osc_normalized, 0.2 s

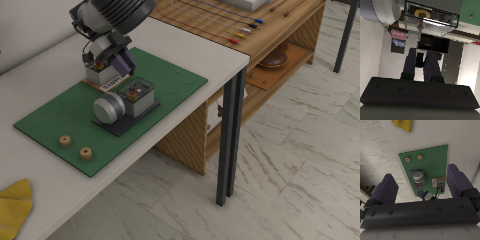R 610 1 370, 0 0 -100, 0 -100 0, 94. L 267 65 148, -1 75 -66, -100 -2 -2, 18. Camera 950 783 833, -58 -46 -67, -61 79 -1

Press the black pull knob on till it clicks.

[0.000, 0.000, 0.000, 0.000, 0.000, 0.000, -1.00, 0.039, 0.013, -0.052, 0.039, 0.012, -0.023, 1.00]
